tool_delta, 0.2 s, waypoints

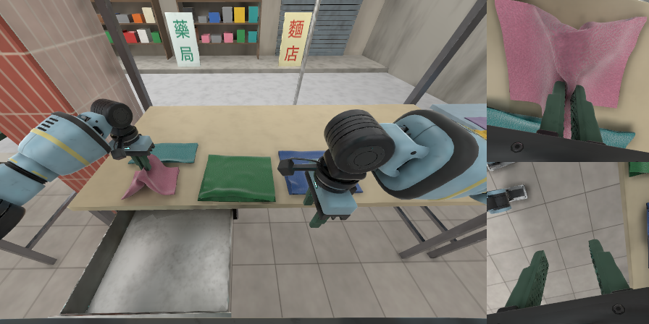R 161 355 191, 0 100 0, 1 0 100, 46. L -352 431 407, 1 100 -1, -100 1 0, 8. Base. Head 0 45. Camera 1317, 0 71 71, 100 0 0

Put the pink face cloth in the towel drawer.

R500500500 L502499452500500499497 B500500500 E499500
